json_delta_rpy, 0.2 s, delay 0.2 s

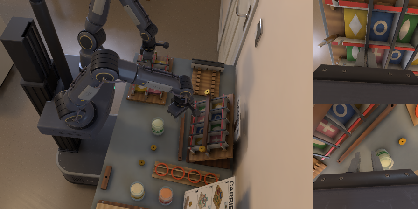R 522 -150 131, 0 0 -100, -64 -76 0, 26. L 344 212 55, 0 0 -100, -6 -100 0, 5. Base. Camera 482 -830 1245, -5 55 -83, 99 11 1

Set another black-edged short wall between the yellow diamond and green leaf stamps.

{"left": {"position": {"x": 0.8, "y": 0.1, "z": -4.7}, "grip": 0.00}}
